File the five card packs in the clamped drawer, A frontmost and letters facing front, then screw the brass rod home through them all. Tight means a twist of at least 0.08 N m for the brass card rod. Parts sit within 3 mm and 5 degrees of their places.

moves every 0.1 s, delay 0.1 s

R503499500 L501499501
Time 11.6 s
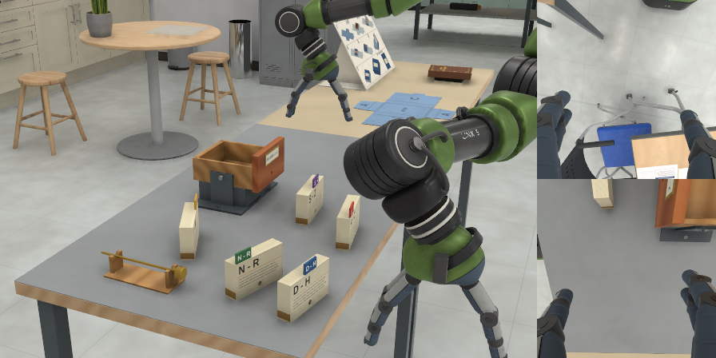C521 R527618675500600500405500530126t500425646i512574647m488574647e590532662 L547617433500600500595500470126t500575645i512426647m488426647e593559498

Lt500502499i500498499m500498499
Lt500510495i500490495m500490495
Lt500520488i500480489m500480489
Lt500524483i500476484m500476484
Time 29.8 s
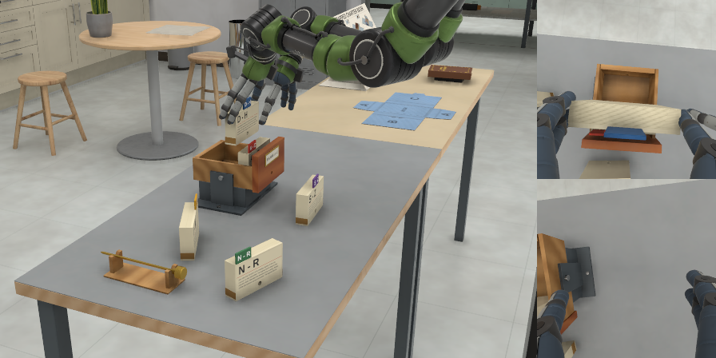C521 R500625699478597511542500591126t500421644i512577645m488578644e585570650 L480609654463591516541501591120t500569646i512432647m488432647e549558562

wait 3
L501507498501499499500
L501515498501499498500
L501525498
L501529498
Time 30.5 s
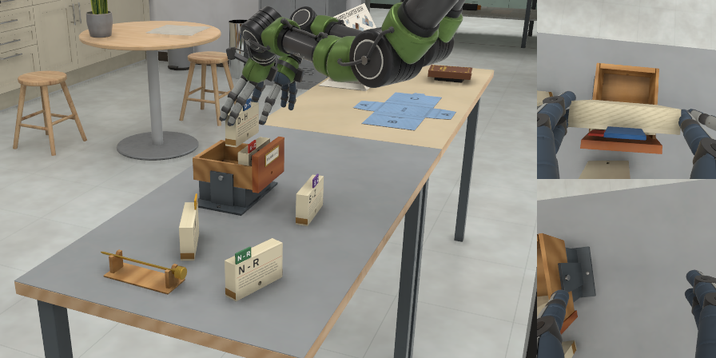C521 R500625699478597511542500591126t500421644i512577645m488578644e585570650 L480612653464592516541500591120t500569646i512432647m488432647e549558561

L501533498
L501535498
L502534498
L503531498
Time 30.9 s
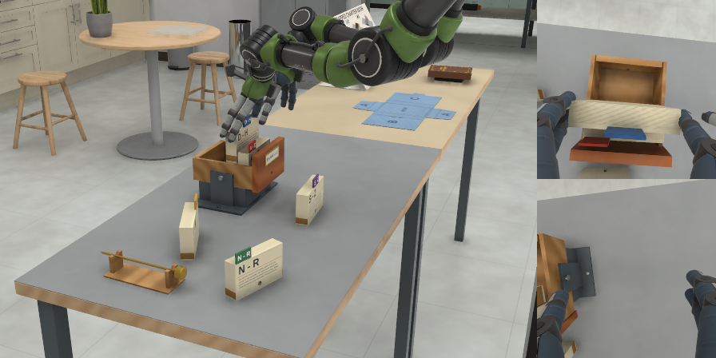C521 R500625699478597511542500591126t500421644i512577645m488578644e585570650 L480621653464592516540499591120t500569646i512432647m488432647e548557562

L505523497t500482504i500517504m500518504
L507515496
L509508495
L510504495
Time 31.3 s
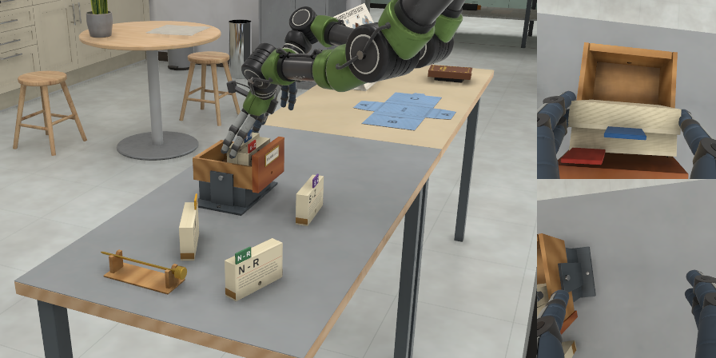C521 R500625699478597511542500591126t500421644i512577645m488578644e585570650 L481630653464592516540499591120t500569646i512432647m488432647e548557563

L509501495
L507500496
hold
L503500498t500486503i500512503m500513503
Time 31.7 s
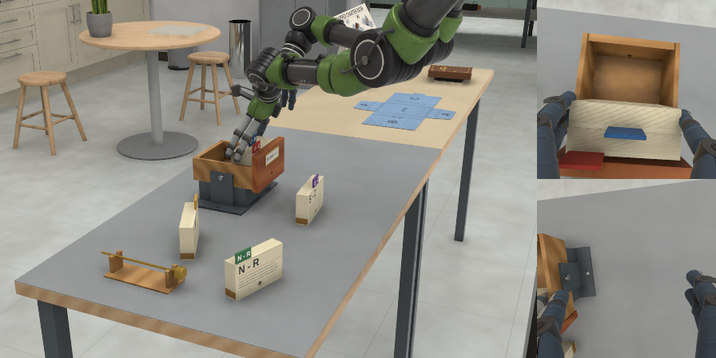C521 R500625699478597511542500591126t500421644i512577645m488578644e585570650 L483631652464592517540499591120t500569646i512432647m488432647e550559561

Lt500495501i500504501m500504501
L501499498t500501500i500499500m500499500
Lt500502500i500498500m500498500
Lt500503501i500497501m500497501
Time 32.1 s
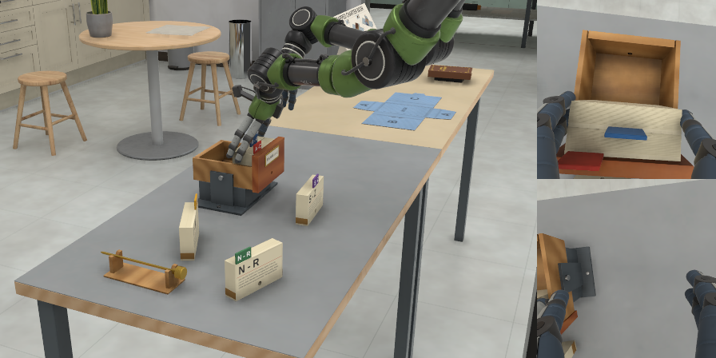C521 R500625699478597511542500591126t500421644i512577645m488578644e585570650 L484631652464592516540499591122t500571645i512431647m488431647e550559561

Lt500503501i500496500m500496500
Lt500507498i500494498m500494498
Lt500505498
hold
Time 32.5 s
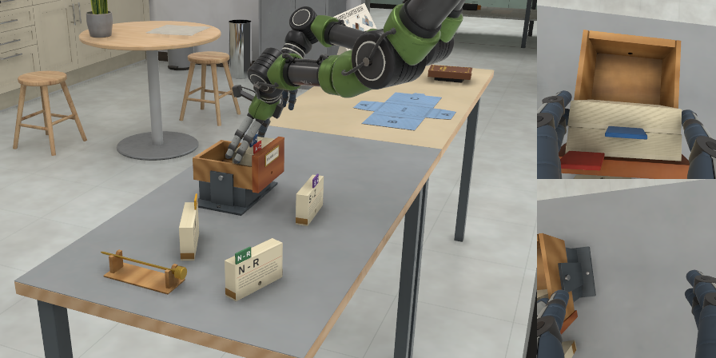C521 R500625699478597511542500591126t500421644i512577645m488578644e585570650 L484631652464592516540499591126t500576645i512426647m488426647e550559561

Li500498499
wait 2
L501497498
L502486496
L503476491500501500500
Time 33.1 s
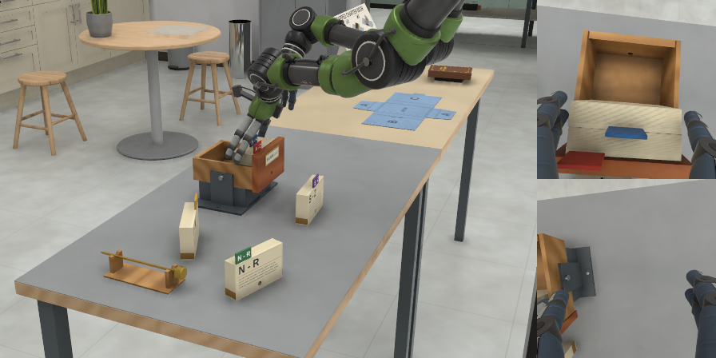C521 R500625699478597511542500591126t500421644i512577645m488578644e585570650 L484631652464592516540499591126t500579643i512423645m488423645e550559561

L506470476500502500500
R500498496 L510472458500504500500
R498496487500499500500 L513480441500506500500
R495492475500497500500 L515489431500507500500
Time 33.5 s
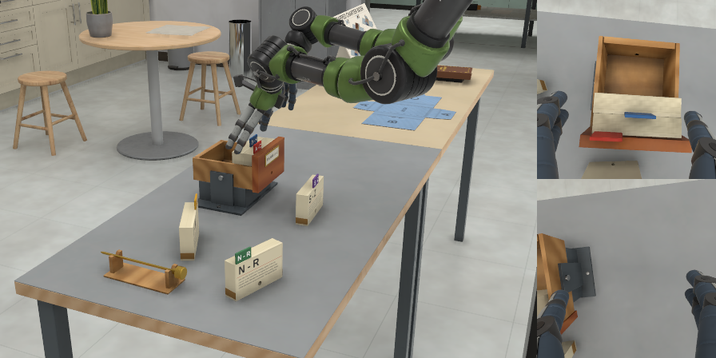C521 R500625698478597511542500591126t500421644i512577645m488578644e585570650 L486622642465592518544499590126t500579643i512423645m488423645e556566551

R491488460500495500500 L516495425500507500500
R488486448500494500500 L517498424500507500500
R486485439500493500500 L518499423500507501500
R484484434500493501500 L518500424500507501500
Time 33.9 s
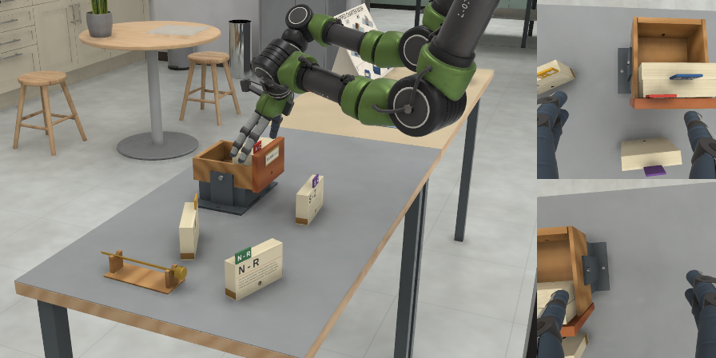C521 R497621687477597510538500593126t500421644i512577645m488578644e585571646 L490621622466592521550499587126t500579643i512423645m488423645e563573539

R484487431500493501500 L518502424500507500500
R483489429500492501500 L517504424500507500500
R483494428500492500500 L517508424500507500500
R483496428499492500500 L517511425499507500500
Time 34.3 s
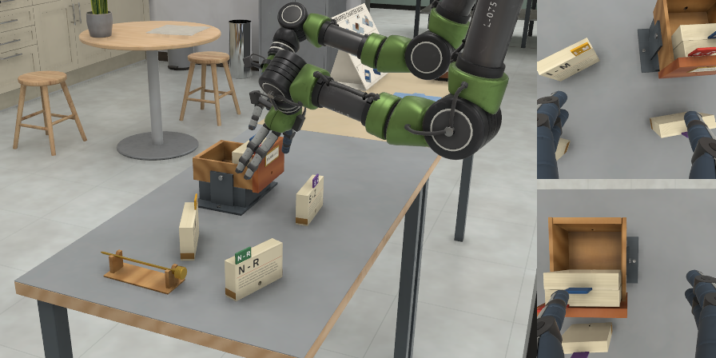C521 R492618666476597508530499595126t500421644i512577645m488578644e587573639 L496622598467591524556499583126t500579643i512423645m488423645e575577525

R483498428499492500500 L517513425499507500500
R483499428499492500500 L517513426499507500500
R483499428500492501500 L517514426500507501500
R483499429500492501500 L517514427500507501500
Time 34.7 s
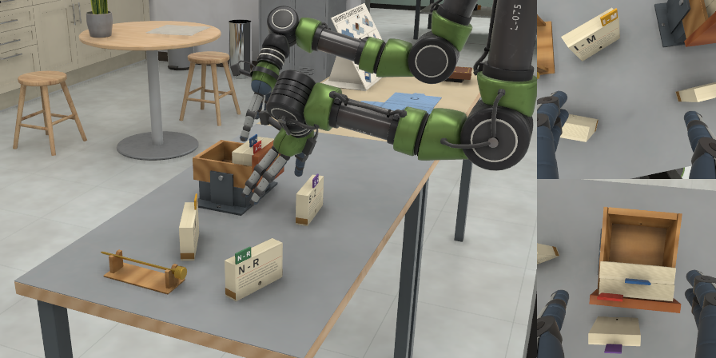C521 R486617640476597506521499598126t500421644i512577645m488578644e586574631 L501626572469591526563499577126t500579643i512423645m488423645e589578516

R483499429500492501500 L517514431500506500500
R483500429499492501500 L515512437499506500500
R484501429499492500500 L513510448499505500500
R483504429499492500500 L510508459
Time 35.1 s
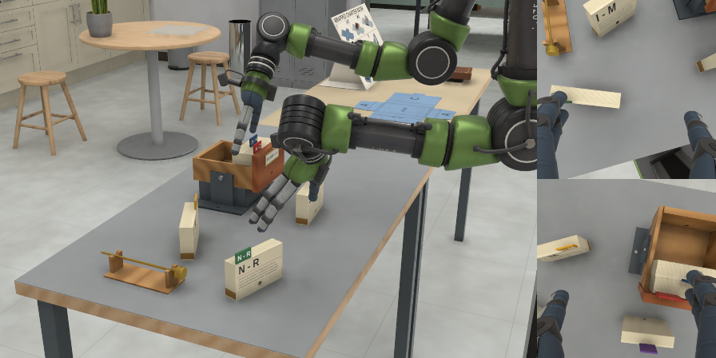C521 R481617621475597504514499599126t500421644i512577645m488578644e583573628 L506630554470591529568499573126t500579643i512423645m488423645e596578515

R484511431499492500500 L507505474499502500500
R485521435499493501500 L504503486
R487528442500493501500
R489532450500494501500
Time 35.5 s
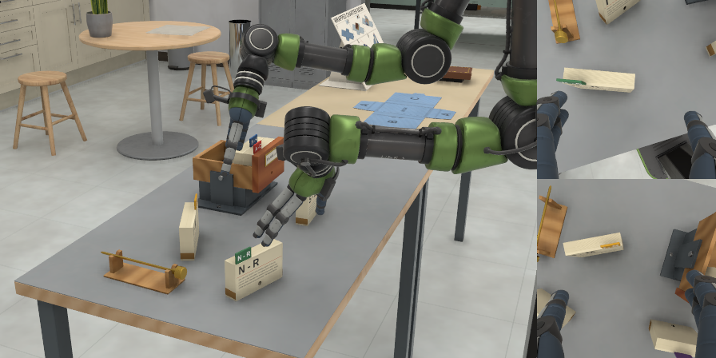C521 R476621599475597502506500600126t500421644i512577645m488578644e578571622 L508632545471591529570499572126t500579643i512423645m488423645e598578517

R491529461500494501500
R494524470
R497515481499497501500
hold
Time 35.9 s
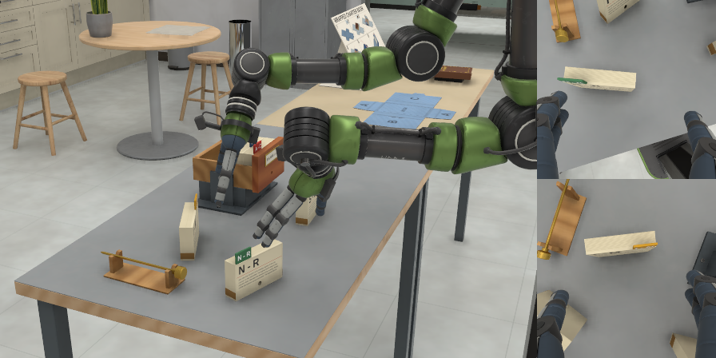C521 R472630587474597501500499600126t500421644i512577645m488578644e572569618 L508632545471591529570500572126t500579643i512423645m488423645e598578517

hold
hold
hold
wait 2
R501500501 L501499501
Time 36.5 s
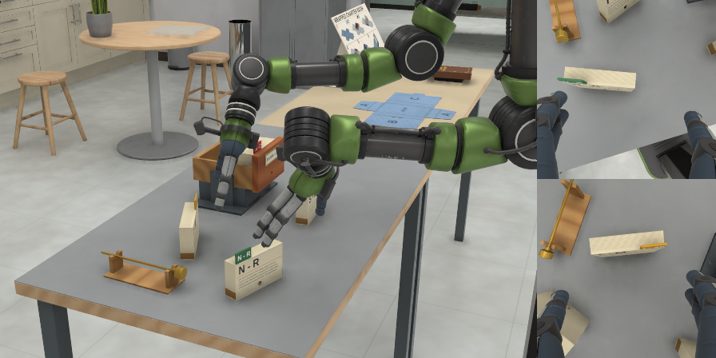C521 R472632585474597500499500600126t500421644i512577645m488578644e572568617 L508632545471591529570500572126t500579643i512423645m488423645e598578517

R501500502
L501499502
hold
hold
hold
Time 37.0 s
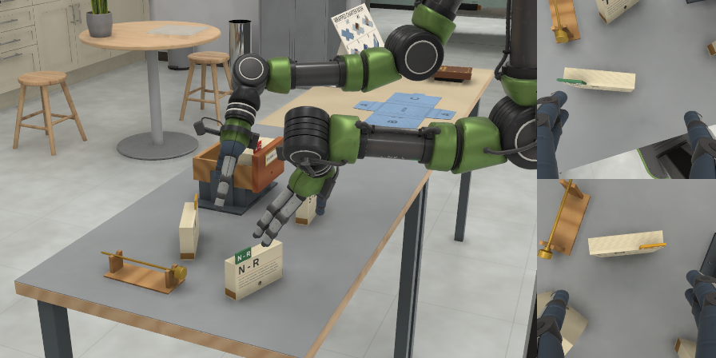C521 R472632586474597500499500600126t500421644i512577645m488578644e572568617 L507632546471591529570500572126t500579643i512423645m488423645e598578517

B501500500
B508501500
B521503501
B533505501
R496502501500500499500 B539506501
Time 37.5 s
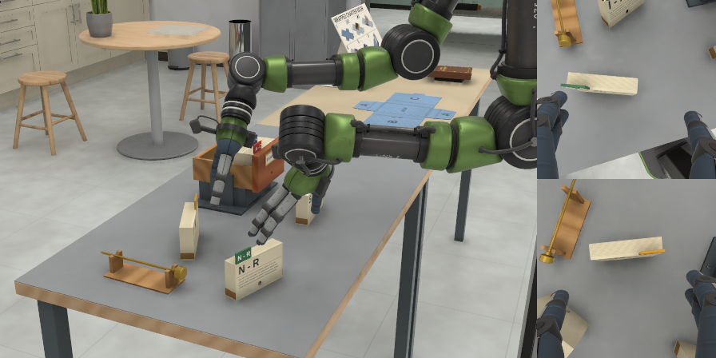C521 R468631586473596500499500600126t500421644i512577645m488578644e568568617 L504631546470591529570500572126t500579643i512423645m488423645e594578517

B537505501
B528503501
hold
hold
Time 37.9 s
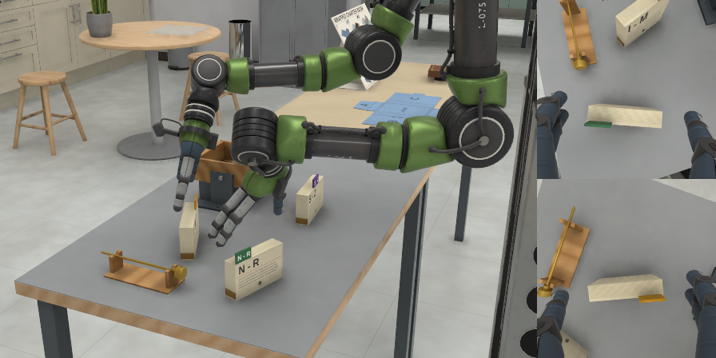C521 R451633587475597500499500600126t500421644i512577645m488578644e553568619 L486633547472592528569499572126t500579643i512423645m488423645e580578518

hold
hold
hold
hold
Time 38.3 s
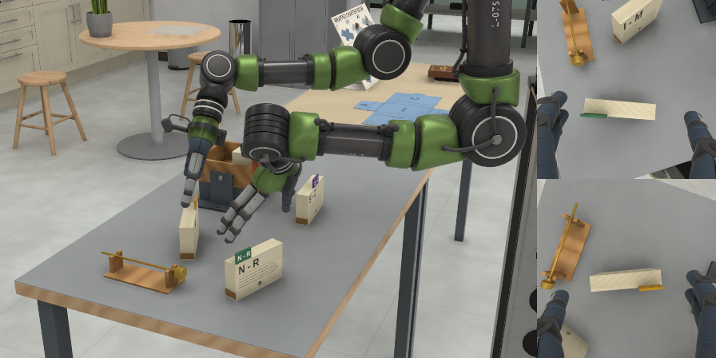C521 R456631587474596500498500600126t500421644i512577645m488578644e554569619 L491631547470591529569500572126t500579643i512423645m488423645e581578519

hold
hold
hold
hold
